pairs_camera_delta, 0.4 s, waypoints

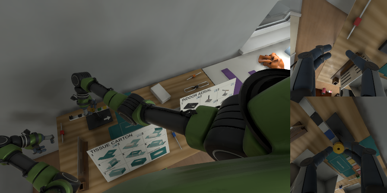R -339 83 842, 0 50 87, 17 -85 49, 27, tips 0 -23 145, 12 21 147, -12 22 147. L -573 286 777, 0 50 86, 72 -60 35, 36, tips 0 27 145, 12 -26 146, -12 -26 146. Base. Camera 1708, 0 -50 -87

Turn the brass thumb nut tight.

R: position x=-1 y=+1 z=+1 rotation rx=-0.3 ry=+13.2 rz=+22.6 grip=-21 thumb thumb_x=+0 thumb_y=+11 thumb_z=-4 index index_x=+0 index_y=-10 index_z=-3 middle middle_x=+0 middle_y=-10 middle_z=-3 | L: position x=+0 y=+0 z=+0 grip=+1 thumb thumb_x=+0 thumb_y=+0 thumb_z=-1 index index_x=+0 index_y=+0 index_z=+0 middle middle_x=+0 middle_y=+0 middle_z=+0 | base forward=+0 left=+0 turn_left=+0.0
